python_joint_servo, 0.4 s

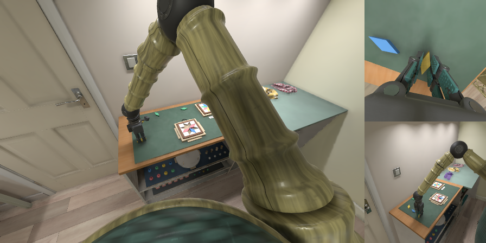R joints 131 -15 33 98 -27 -36 125, 660 177 36, 0 0 -100, -94 -34 0, 21. Torso joints 588. Base. Camera 132 -12 642, 73 -10 -68, -14 -99 0
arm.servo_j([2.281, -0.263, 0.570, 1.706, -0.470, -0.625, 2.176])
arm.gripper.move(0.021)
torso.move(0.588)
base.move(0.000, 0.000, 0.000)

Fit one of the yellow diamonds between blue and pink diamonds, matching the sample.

arm.servo_j([2.297, -0.257, 0.577, 1.709, -0.463, -0.638, 2.171])
arm.gripper.move(0.017)
